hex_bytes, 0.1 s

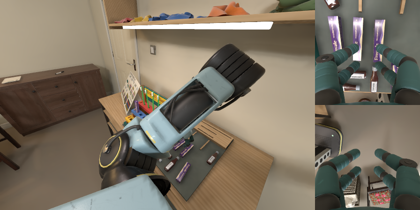R 472 331 -478, 2 100 -1, 58 -2 -81, 24, tips 19 -20 131, 19 20 131, -19 20 131, -19 -20 131. L 151 550 435, 11 99 11, 67 1 -74, 28, tips 18 22 131, 19 -22 131, -19 -22 131, -19 23 131. Base. Head 70 34. Camera 647, 0 56 83, 100 0 0

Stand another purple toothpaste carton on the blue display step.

803807805800800800C8B80080080080080080080080080080080080082C85785A7FE7A7804C01800800800800800800800800800800800800800800800800800
